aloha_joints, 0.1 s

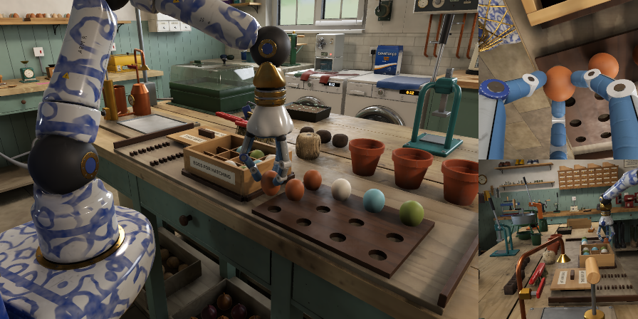R joints -13 25 -77 114 27 63 -11, 306 -293 97, 0 -1 -100, 43 -90 1, 33, tips 0 -24 147, 21 13 146, -22 13 147. Torso joints 484. Base. Camera -300 -538 386, 83 43 -36, 46 -89 -2
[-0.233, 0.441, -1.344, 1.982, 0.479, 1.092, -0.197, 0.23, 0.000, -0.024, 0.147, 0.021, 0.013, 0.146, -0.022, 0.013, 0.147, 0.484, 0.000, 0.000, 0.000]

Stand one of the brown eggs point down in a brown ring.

[-0.533, 0.395, -1.532, 1.960, 0.419, 1.187, 0.000, 0.13, 0.000, -0.018, 0.145, 0.017, 0.010, 0.144, -0.015, 0.009, 0.144, 0.483, 0.000, 0.000, 0.000]
